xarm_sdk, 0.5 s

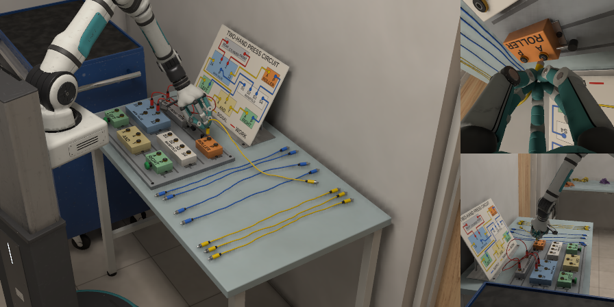R 608 -34 108, 16 -52 -84, 98 0 19, 7, tips 0 -12 147, 11 -4 147, 8 10 147, -6 9 147, -10 -4 147. Base. Camera -770 -1561 1346, 58 59 -55, 71 -70 0
arm.set_servo_cartesian([608.0, -33.6, 108.0, 167.1, 31.0, 83.2])
arm.set_gripper_position(40)
arm.move_thumb(0.0, -11.9, 147.2)
arm.move_index(11.1, -3.7, 147.3)
arm.move_middle(7.7, 9.8, 147.5)
arm.move_ring(-5.7, 9.2, 146.7)
arm.move_little(-10.2, -3.7, 146.8)
base.move(0.0, 0.0, 0.0)

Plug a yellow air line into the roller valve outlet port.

arm.set_servo_cartesian([610.9, -36.5, 98.6, 167.0, 31.0, 83.1])
arm.set_gripper_position(0)
arm.move_thumb(0.0, -10.3, 147.1)
arm.move_index(9.4, -3.4, 146.5)
arm.move_middle(5.5, 8.3, 146.8)
arm.move_ring(-6.7, -3.3, 141.6)
arm.move_little(-0.2, 7.3, 139.9)
base.move(0.1, 0.1, 0.0)
